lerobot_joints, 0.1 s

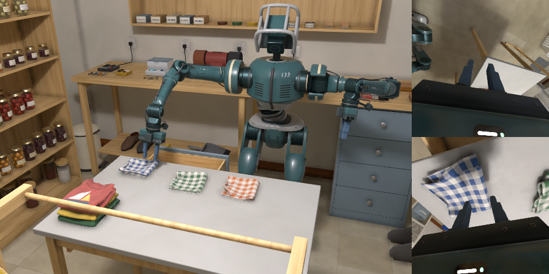R joints -67 136 34 62 119 -53 6, 597 -461 868, 23 -9 -97, 2 100 -9, 41. L joints 97 82 -81 119 93 -88 -42, 409 350 988, 26 -8 -96, 95 19 24, 29. Torso joints 330. Base. Camera 1990 285 1661, -86 -30 -41, -32 95 -2
{"right_j1.pos": -66.8, "right_j2.pos": 136.2, "right_j3.pos": 33.6, "right_j4.pos": 62.0, "right_j5.pos": 119.4, "right_j6.pos": -52.7, "right_j7.pos": 6.1, "right_grip.pos": 37, "left_j1.pos": 96.8, "left_j2.pos": 81.5, "left_j3.pos": -80.9, "left_j4.pos": 118.9, "left_j5.pos": 92.9, "left_j6.pos": -88.3, "left_j7.pos": -41.9, "left_grip.pos": 26, "t1.pos": 330.0, "forward.pos": 0.0, "left.pos": 0.0, "turn_left.pos": 0.0}

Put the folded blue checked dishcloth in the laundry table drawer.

{"right_j1.pos": -66.0, "right_j2.pos": 136.8, "right_j3.pos": 29.1, "right_j4.pos": 64.4, "right_j5.pos": 120.5, "right_j6.pos": -46.3, "right_j7.pos": 7.3, "right_grip.pos": 37, "left_j1.pos": 96.8, "left_j2.pos": 81.5, "left_j3.pos": -80.8, "left_j4.pos": 118.9, "left_j5.pos": 93.0, "left_j6.pos": -88.5, "left_j7.pos": -41.9, "left_grip.pos": 26, "t1.pos": 329.2, "forward.pos": 0.0, "left.pos": 0.0, "turn_left.pos": 0.0}
